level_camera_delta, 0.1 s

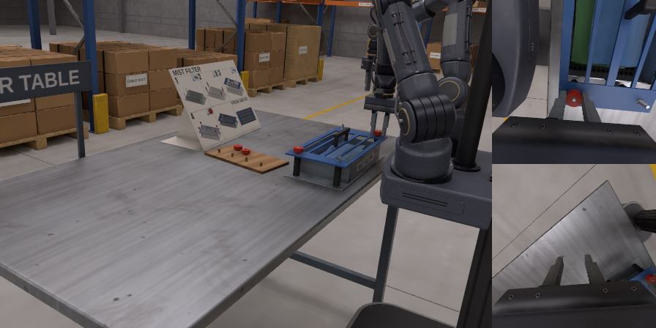R 512 298 1830, 0 100 0, 39 0 -92, 39. L 479 398 1550, 0 100 -1, -85 1 52, 27. Base. Camera 491, 2 33 94, 100 -5 0

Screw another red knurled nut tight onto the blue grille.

R500500500 L500500500500541500494 B500500500
